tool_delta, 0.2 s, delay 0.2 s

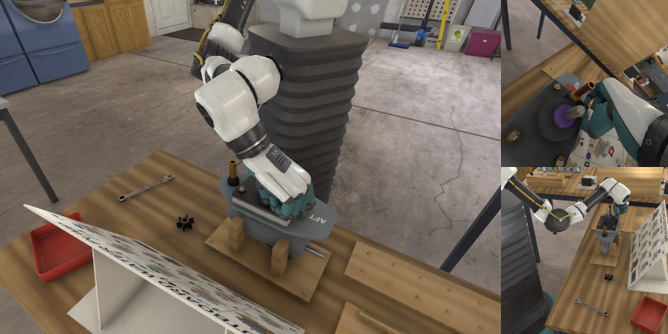R 64 368 350, 0 100 0, 90 0 -44, 1, tips 17 35 106, 18 60 108, 6 43 74, -10 40 66, -21 39 59. Base. Camera 562, 1 61 79, 100 -1 0

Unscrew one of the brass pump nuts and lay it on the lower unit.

R499501501500500442499t502514493i503487493m500500495r500500495l501501495
